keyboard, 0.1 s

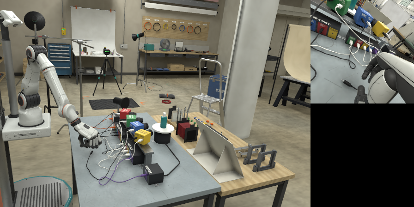R -365 782 1346, 0 100 1, 100 0 -6, 10, tips 24 44 154, 25 89 157, 9 62 105, -14 57 94, -30 56 84. Base. Camera 836, 2 31 95, 100 -8 0

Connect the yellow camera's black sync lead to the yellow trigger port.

> x1
